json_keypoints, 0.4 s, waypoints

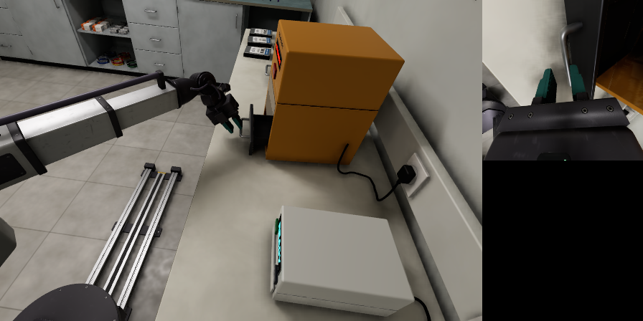R 598 -562 913, 6 -58 -81, 8 -81 58, 26. Camera -90 -631 1441, 70 4 -71, 12 -99 7
{"arm": {"points": [591.1, -491.8, 1010.0, 596.3, -543.0, 899.2, 600.0, -580.3, 926.2]}}

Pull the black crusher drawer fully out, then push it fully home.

{"arm": {"points": [601.8, -517.5, 1007.5, 606.1, -560.0, 893.0, 610.0, -599.3, 917.1]}}
